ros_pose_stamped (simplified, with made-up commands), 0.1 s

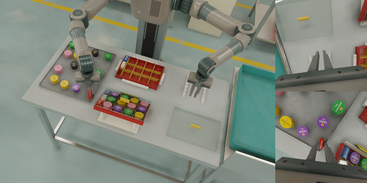R 780 -139 52, 0 0 -100, -41 91 0, 28. L 595 447 102, 0 0 -100, 2 -100 0, 17. Base. Camera 1521 318 1277, -57 -13 -81, -33 94 8
right_pose: {position: {x: 0.7805, y: -0.1391, z: 0.0523}, orientation: {x: -0.210, y: 0.978, z: 0.001, w: 0.000}}
right_gripper: {position: 0.0283}
left_pose: {position: {x: 0.5954, y: 0.4473, z: 0.1021}, orientation: {x: 1.000, y: 0.012, z: 0.001, w: 0.001}}
left_gripper: {position: 0.0169}
base: {forward: 0.0000, left: 0.0000, turn_left: 0.000}

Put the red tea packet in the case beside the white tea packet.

right_pose: {position: {x: 0.7808, y: -0.1391, z: 0.0424}, orientation: {x: -0.206, y: 0.979, z: 0.000, w: 0.000}}
left_pose: {position: {x: 0.5955, y: 0.4472, z: 0.1021}, orientation: {x: 1.000, y: 0.012, z: 0.001, w: 0.001}}
base: {forward: 0.0000, left: 0.0000, turn_left: -0.001}
